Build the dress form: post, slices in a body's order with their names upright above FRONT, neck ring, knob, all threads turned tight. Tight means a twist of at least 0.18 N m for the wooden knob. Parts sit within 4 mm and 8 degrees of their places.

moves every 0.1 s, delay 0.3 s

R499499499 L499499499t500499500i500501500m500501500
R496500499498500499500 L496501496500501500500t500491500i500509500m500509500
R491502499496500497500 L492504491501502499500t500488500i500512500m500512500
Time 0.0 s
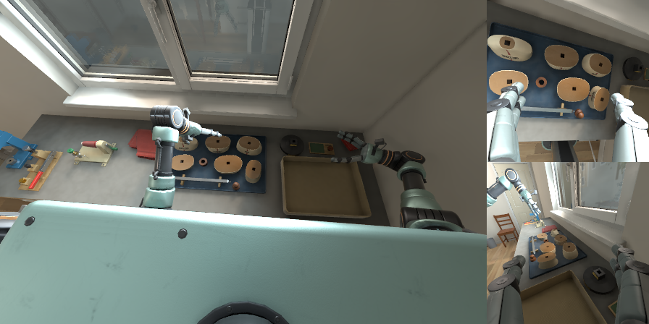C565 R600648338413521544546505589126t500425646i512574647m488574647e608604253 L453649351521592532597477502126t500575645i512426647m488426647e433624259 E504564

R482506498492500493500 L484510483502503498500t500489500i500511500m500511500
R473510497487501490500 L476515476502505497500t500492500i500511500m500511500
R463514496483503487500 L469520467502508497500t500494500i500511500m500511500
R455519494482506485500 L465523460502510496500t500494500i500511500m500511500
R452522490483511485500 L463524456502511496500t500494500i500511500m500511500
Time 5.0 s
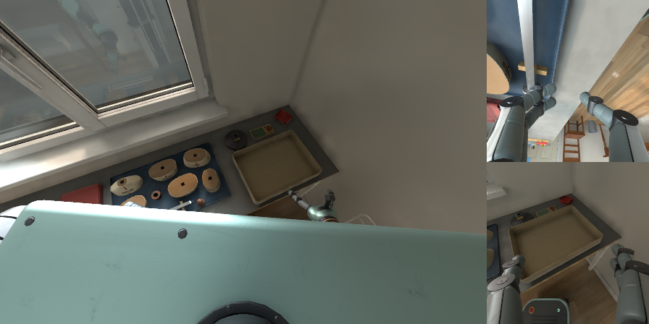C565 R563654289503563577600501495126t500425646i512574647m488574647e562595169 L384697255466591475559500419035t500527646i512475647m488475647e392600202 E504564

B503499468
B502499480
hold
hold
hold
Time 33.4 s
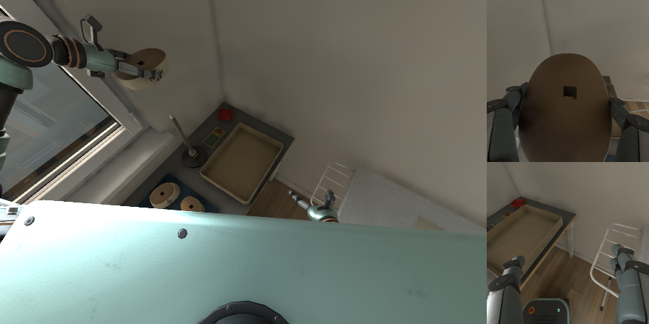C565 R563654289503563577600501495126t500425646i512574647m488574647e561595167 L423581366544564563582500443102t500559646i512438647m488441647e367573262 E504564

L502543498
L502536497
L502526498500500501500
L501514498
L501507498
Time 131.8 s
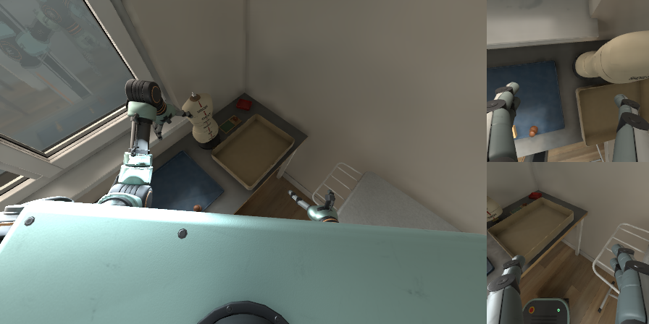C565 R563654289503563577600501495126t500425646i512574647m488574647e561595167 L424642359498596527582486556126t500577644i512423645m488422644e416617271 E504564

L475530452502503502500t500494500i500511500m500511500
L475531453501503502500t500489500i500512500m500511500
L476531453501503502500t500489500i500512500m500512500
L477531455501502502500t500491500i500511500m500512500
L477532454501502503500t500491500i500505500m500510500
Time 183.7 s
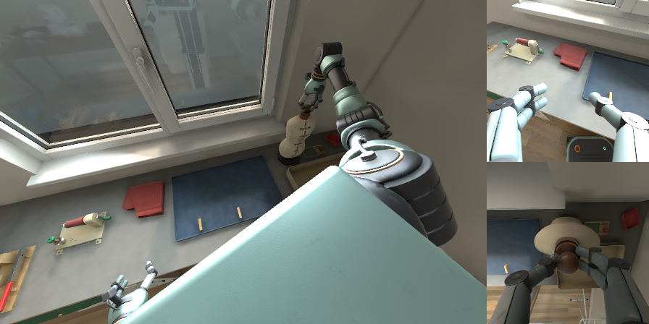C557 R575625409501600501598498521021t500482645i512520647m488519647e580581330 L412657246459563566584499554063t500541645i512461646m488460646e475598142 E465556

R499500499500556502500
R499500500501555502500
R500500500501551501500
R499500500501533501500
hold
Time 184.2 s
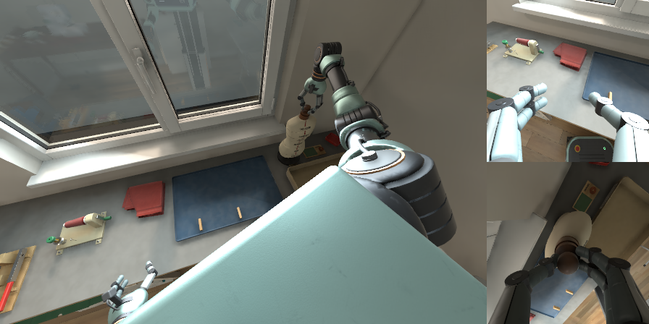C557 R575626409501600499570499429021t500482645i512520647m488519647e579581331 L412657246459563566584499554063t500541645i512461646m488460646e475598142 E465556

hold
R500500500502500501500
hold
hold
Rt500530484
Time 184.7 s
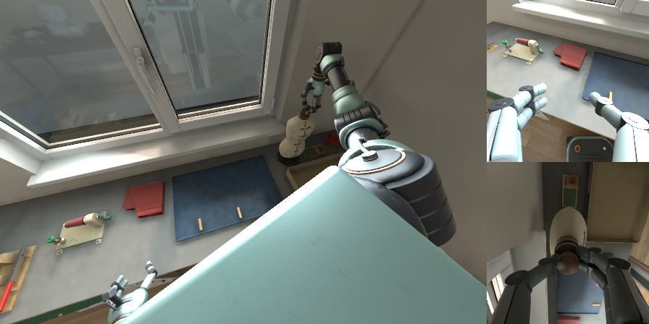C557 R575626409501600499537498407020t500482645i512520647m488520647e579581331 L412657246459563566584499554063t500541645i512461646m488460646e475598143 E465556

Rt500521490i500483493m500482493
Rt500503498i500498498m500498498
R500500501501496501500t500489500i500508499m500509499
R500499501501475501500t500487501i500510500m500510500
R500499500501453500500t500486500i500510500m500511500
R500498499501442500500t500490500i500505500m500505500
R500498498501441501500t500498500i500501500m500501500
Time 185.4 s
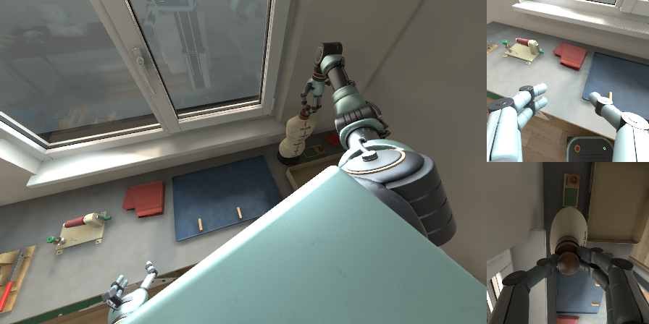C557 R575626409500600499542499409029t500477645i512523646m488523646e579581331 L412657246459563566584499554063t500541645i512461646m488460646e475598142 E465556

R500498498501441501500t500502500
R500498498500442500500
R499498499500441500500
R499499499500440500500
R500499499500440500500
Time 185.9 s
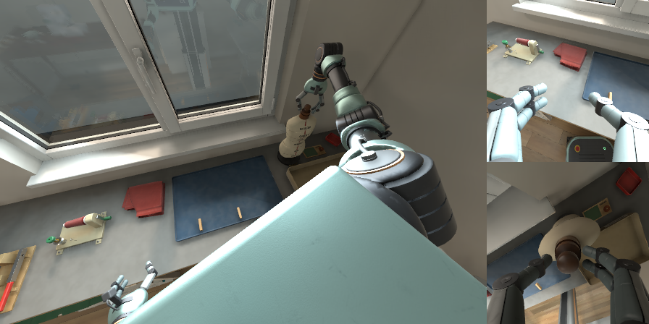C557 R575626409500600500600500490044t500468645i512530646m488530647e579581331 L412657246459563566584499554063t500541645i512461646m488460646e475598142 E465556

R500499498500441500500
R500498498500441500500
R500498498500441500500
R500498499500441500500
R499499499500441500500
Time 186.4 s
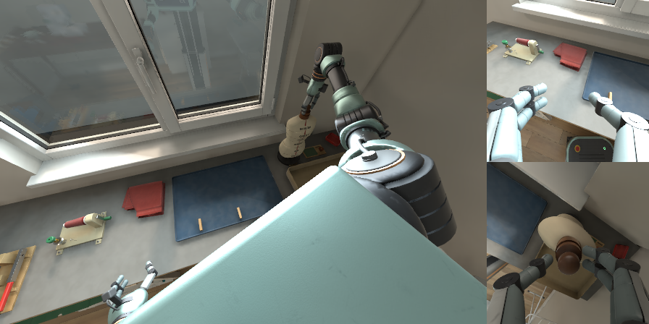C557 R575626409500600499554500584043t500469645i512530646m488530647e579581331 L412657246459563566584499554063t500541645i512461646m488460646e475598142 E465556

R499499499500442500500
R500499498500442500500
R500498498500441500500
R500498498500440500500
R500498498500441500500
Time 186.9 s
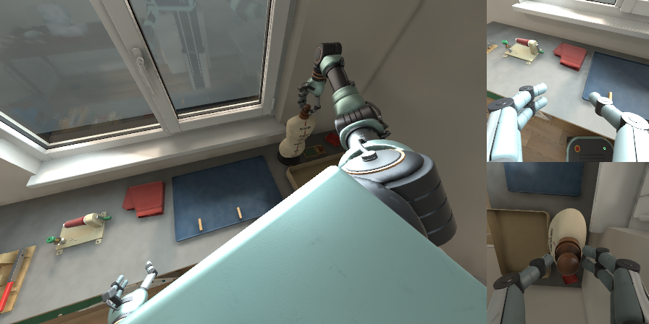C557 R575626409501600500452500588043t500469645i512530646m488530647e579581331 L412657246459563566584499554063t500541645i512461646m488460646e475598142 E465556

R500499498500441500500
R499499498500440500500
R499498498500441500500
R499498499500440500500
R500498499500444500500
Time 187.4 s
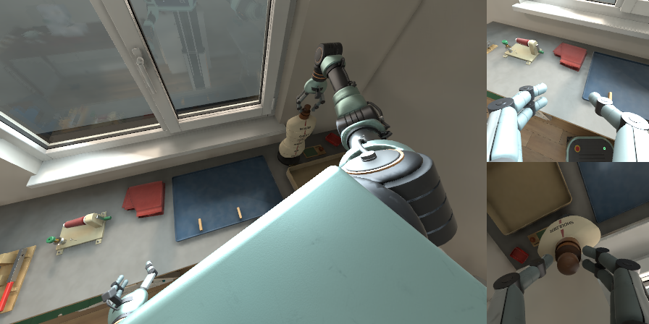C557 R575626409500600500400500499043t500469645i512530646m488530647e580581330 L412657246459563566584499554063t500541645i512461646m488460646e475598142 E465556

R499499498500462500500
R500499498500481500500
R500499498500494500500
hold
hold
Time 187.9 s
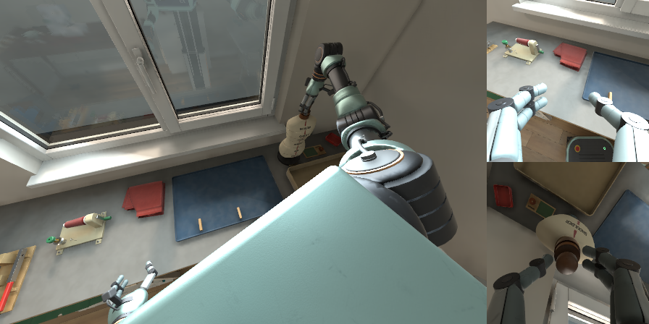C557 R575626409500600500438500422043t500469645i512530646m488530647e580581330 L412657246459563566584499554063t500541645i512461646m488460646e475598142 E465556

R500498499500500500500t500505500i500495500m500495500
hold
Rm500495500
R499499498t500504500i500496500m500495500
Rt500504500i500496500m500495500
Rt500504500i500496500m500495500
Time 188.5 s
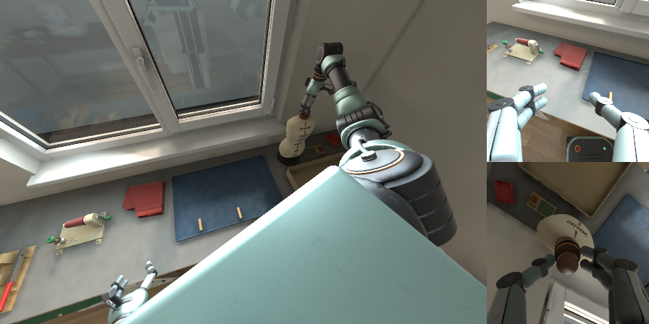C557 R575626409500600500440500420035t500473645i512526646m488526647e580581330 L412657246459563566584499554063t500541645i512461646m488460646e475598142 E465556

Rt500504500i500496500m500495500
R500499498500504500500t500504500i500496500m500495500
R500499498500522500500t500505500i500496500m500495500
R499499499500543500500t500499500i500496500m500494500
R499500499500553500500t500499500i500496501
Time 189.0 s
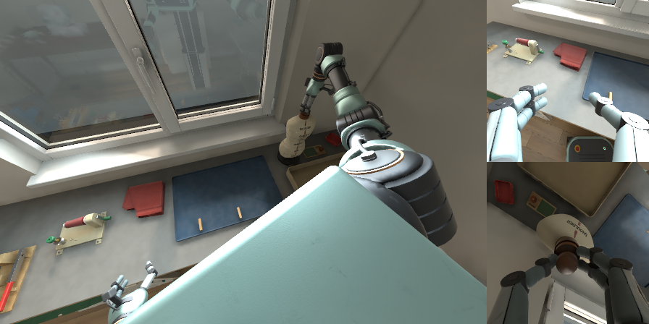C557 R575626409500600500440500420025t500478645i512520646m488519647e580581330 L412657246459563566584499554063t500541645i512461646m488460646e475598142 E465556

R500500499500555500500i500501500m500493499
R500500499500555499500m500493499
R500500499500555499500t500502499i500498499m500497499
R500500499500556500500t500514495i500489497m500490496
R501500499500555500500t500526490i500480493m500481492
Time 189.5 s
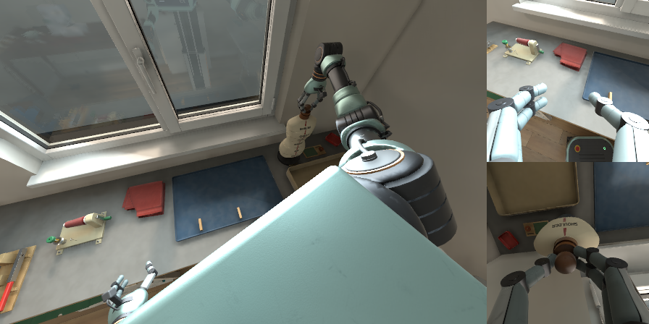C557 R575625409500600500401500489024t500476646i512517647m488516648e580581331 L412657246459563566584499554063t500541645i512461646m488460646e476598142 E465556

R501500499500556500500t500532484i500476489m500475488
R501500498500555499500t500531485
R501500497499556499500
R500500497499555499500
R500500497499554500500
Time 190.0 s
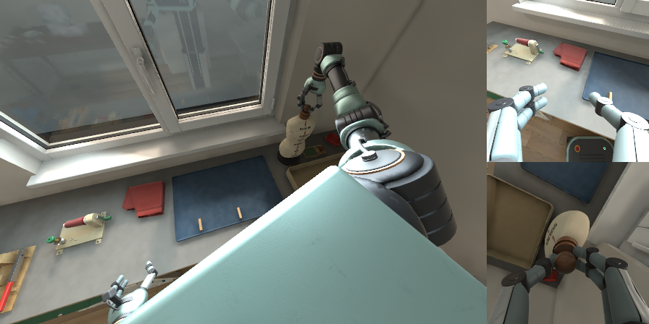C557 R575626410500600501438499578021t500478645i512516646m488516647e579581331 L412657246459563566584499554063t500541645i512461646m488460646e475598142 E465556

R500500497498555500500
R500500497498555500500
R499500497498555500500
R499500497499555500500
R499500497499554501500
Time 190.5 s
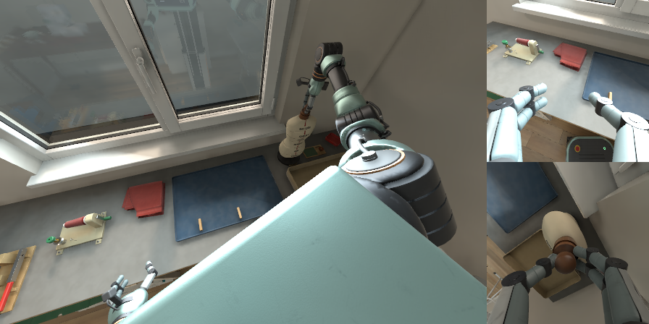C557 R575626410500600501534499594021t500478645i512516646m488516647e579581331 L412657246459563566584499554063t500541645i512461646m488460646e475598142 E465556

R499500497499555502500
R499500498499556502500
R498500498499555501500
R497500499500555502500
R497500499500556502500
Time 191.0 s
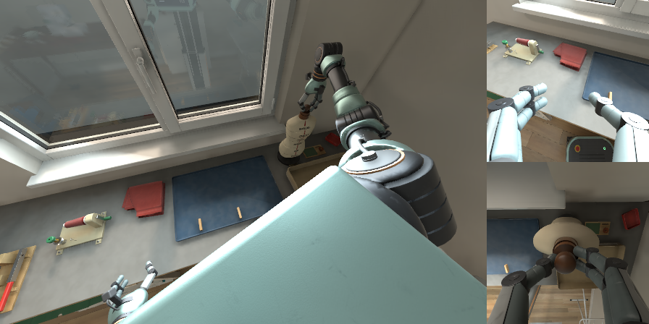C557 R576626409501600501598499521021t500478645i512516646m488516647e579581331 L412657246459563566584499554063t500541645i512461646m488460646e475598142 E465556

R498500499500555502500
R498500500501555501500
R498500500501552501500
R498500500501534501500
hold
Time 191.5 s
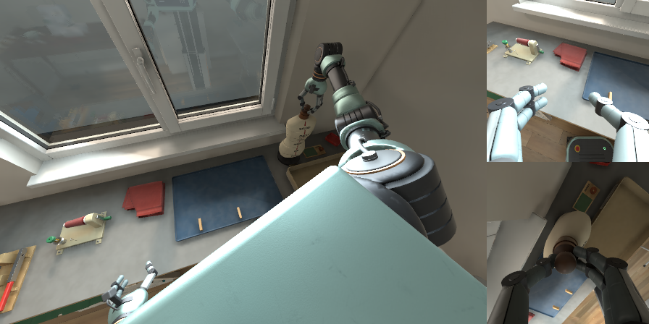C557 R576626409501600499571499429021t500478645i512516646m488516647e579581331 L412657247459563566584499554063t500541645i512461646m488460646e475598143 E465556

hold
R499500501502500501500
hold
hold
Rt500530485i500476489
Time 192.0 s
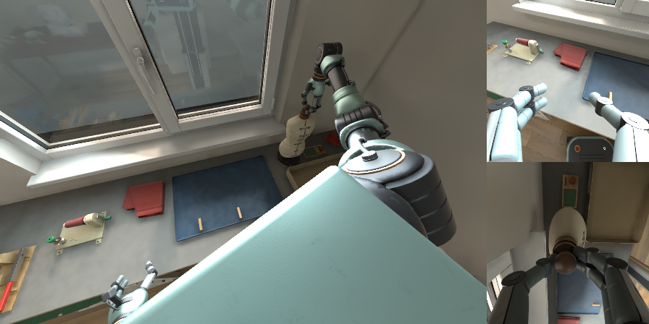C557 R576626409500600499537499407021t500478645i512516647m488516647e579581331 L412657247459563566584499554063t500541645i512461646m488460646e475598143 E465556

Rt500521490i500484493m500484492
Rt500505497i500501498m500500497
R499500501501495501500t500493500i500512500m500512499
R499499500501475501500t500490501i500513501m500513500
R499498499501454501500t500489502i500514501m500513501
R499498499501443500500t500493501i500506501m500506501
R499498499501440500500t500498500i500501500m500501500
R499498499501442500500t500501500
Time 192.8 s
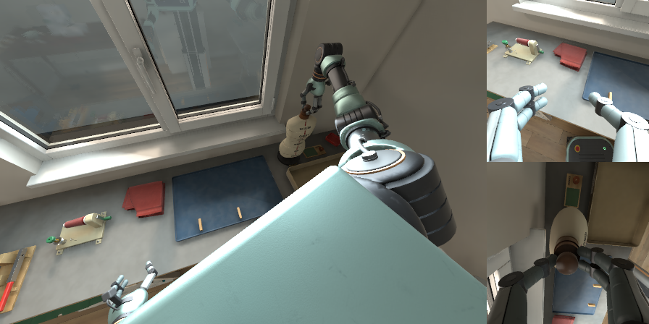C557 R575626409500600499550499413034t500474645i512525646m488525646e579581331 L412657246459563566584499554063t500541645i512461646m488460646e475598142 E465556

R500498499500440500500
R500499498500440500500
R500499498500441500500
R500498498500441500500
R499498498500441500500
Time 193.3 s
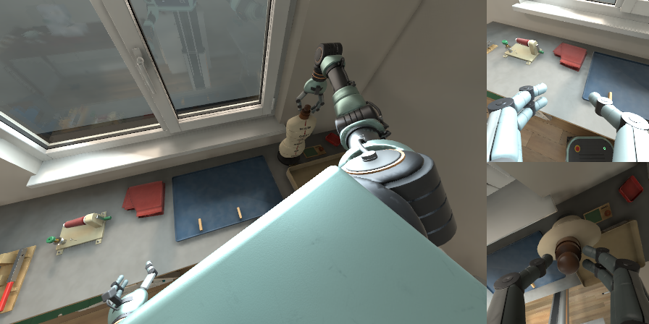C557 R575626409500600500600500502044t500469646i512530647m488530647e579581331 L412657246459563566584499554063t500541645i512461646m488460646e475598142 E465556

R499498499500441501500
R500498499500441501500
R500499499500440500500
R500499498501441500500
R499498498500441500500
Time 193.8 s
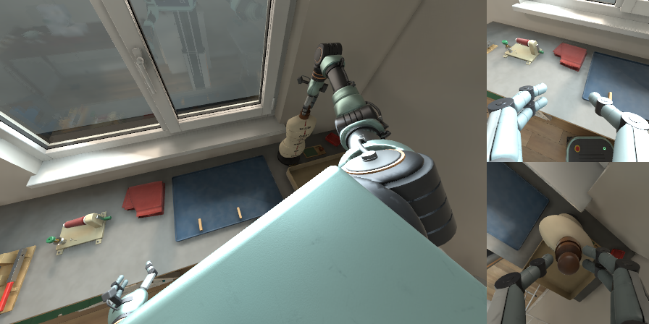C557 R575626409500600499546501589043t500469646i512530647m488530646e579581331 L412657246459563566584499554063t500541645i512461646m488460646e475598142 E465556

R500498498500440500500
R499499498500441500500
R500498499500442500500
R500498499500441500500
R499499498500440500500
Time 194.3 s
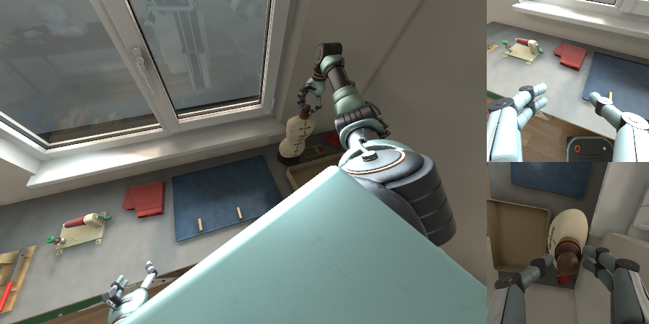C557 R575626409500600499442500581043t500469646i512530647m488530646e579581331 L412657246459563566584499554063t500541645i512461646m488460646e475598142 E465556

R499499498500441500500
R500498498500440500500
R500498498500441500500
R500498498501443500500
R499499499500462500500
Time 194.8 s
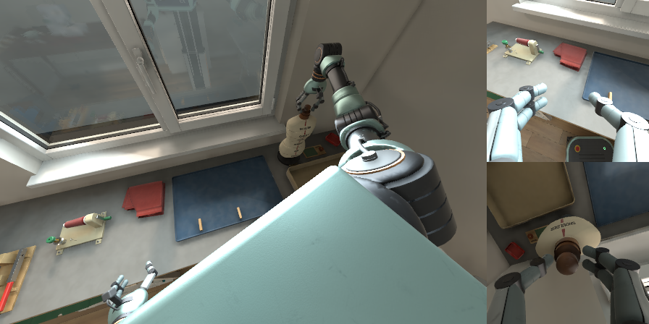C557 R575626409500600500401500487043t500469646i512530647m488530646e579581331 L412657246459563566584499554063t500541645i512461646m488460646e475598142 E465556

R500499499500482500500
hold
R500498498
R499498498500500500500
hold
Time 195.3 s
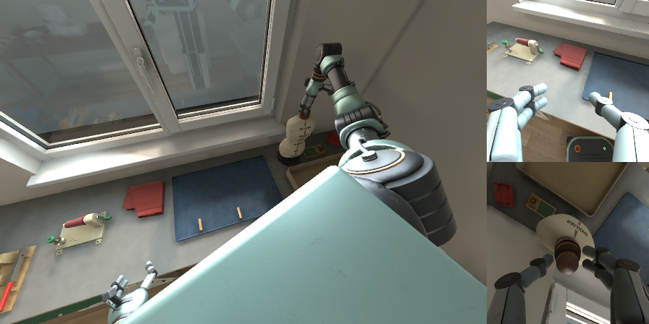C557 R575626409500600500439500421043t500469646i512530647m488530646e579581331 L412657246459563566584499554063t500541645i512461646m488460646e475598142 E465556

hold
R500499498t500505500i500495500m500496500
Rt500506500m500495500
Rt500506500i500495500m500495500
Rt500506500i500495500m500495500
Rt500501500i500495500m500495500
Ri500495500m500495500
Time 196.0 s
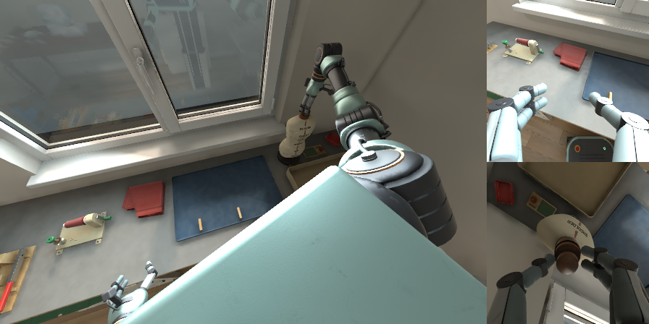C557 R575626409500600500440500420037t500473646i512527647m488527646e579581331 L412657246459563566584499554063t500541645i512461646m488460646e475598142 E465556

Ri500495500m500495500
R499499499500504500500i500495500m500495500
R500499499500522500500i500494500m500495500
R500500499500543500500i500494500m500495500
R500500499500553500500i500494500m500495500
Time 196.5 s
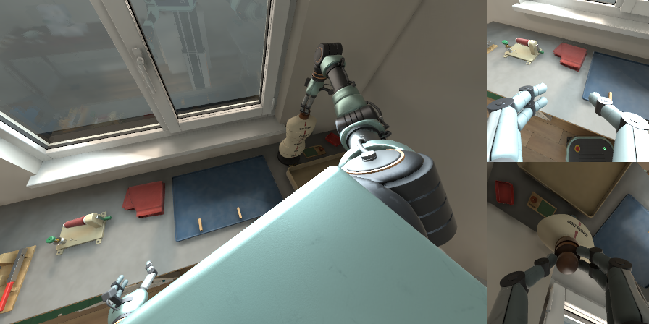C557 R575626409500600500440500420028t500475646i512520647m488520647e579581331 L412657246459563566584499554063t500541645i512461646m488460646e475598142 E465556

R500500499500555500500i500495500m500494500
R500500499500556500500i500494500m500494500
R501501499500555499500i500499499m500494499
R501501499500556499500i500500499m500493499
R500501498500555500500
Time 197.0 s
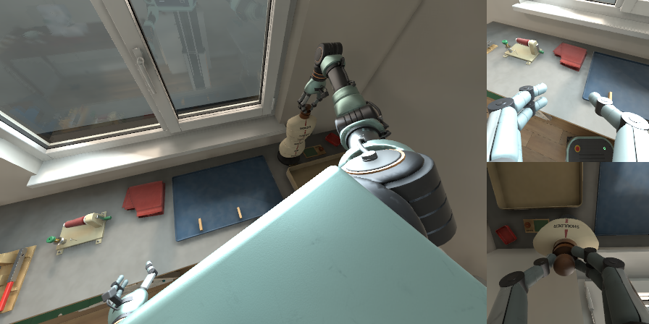C557 R575626409500600500402500479023t500474646i512513647m488516647e579581331 L412657247459563566584499554063t500541645i512461646m488460646e475598143 E465556

R500501498500555500500
R501501498500556500500m500493499
R501501498499555500500m500492499
R500502498499557500500
R499502498499555500500t500503499m500492499
